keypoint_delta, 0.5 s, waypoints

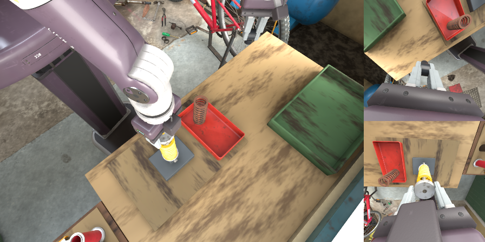R -61 448 173, -1 100 0, -58 -1 -81, 52. L 181 424 461, -1 100 0, -100 -1 7, 20. Base. Camera 721, -3 91 41, 100 4 0

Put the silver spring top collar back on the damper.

R501520500494499492505499508 L500500500519499499480499502 B500500500
